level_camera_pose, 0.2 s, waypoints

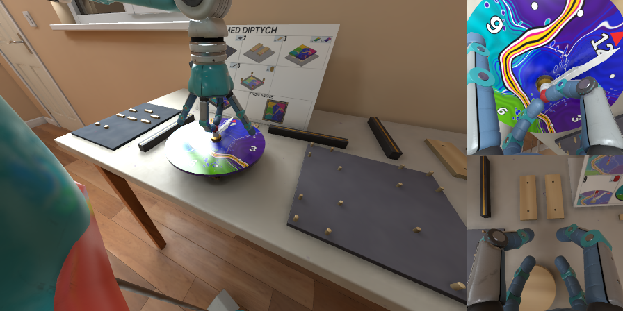R 501 58 114, 32 78 55, 36 44 -83, 40, tips 0 -27 123, 27 0 123, 0 27 123, -27 0 123. L -43 170 311, -1 100 0, 28 1 96, 8, tips 0 10 112, 84 0 118, 0 -11 112, -85 0 118. Base. Head 42 39. Camera 1103, 0 63 78, 100 0 0
R625515279532578555536544417040t500500500i500500500m500500500r500500500 L489543328499600500528501596008t500500500i500500500m500500500r500500500 B500500500 E500500

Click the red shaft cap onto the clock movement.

R625514279532578554536543417039 L489543328499600500529501596000t500495496m500508495 B499500500 E499500
